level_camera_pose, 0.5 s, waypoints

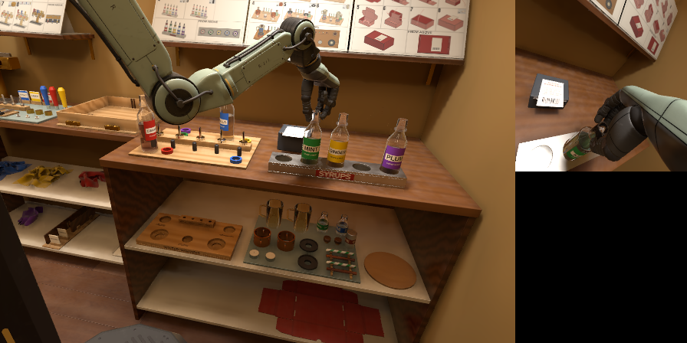R 189 240 889, 3 100 3, 79 -4 62, 30, tips 19 31 148, 31 80 150, 8 81 149, -13 51 71. Base. Camera 439, 2 45 89, 100 -4 0
R547560472503600503579496562030t500500500i500500500m500500500r500500500 B500500500

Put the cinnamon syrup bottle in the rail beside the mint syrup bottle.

R547560472503600503579496562029t500501500i500501500r500497509
